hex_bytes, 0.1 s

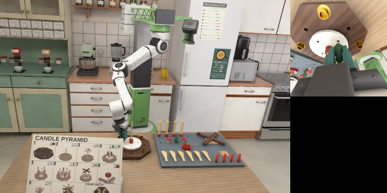R -90 739 1211, 19 95 23, -86 5 50, 22. Base. Camera 834, 2 36 93, 100 -6 0

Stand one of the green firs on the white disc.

8188118168647B87E9FF9800800800
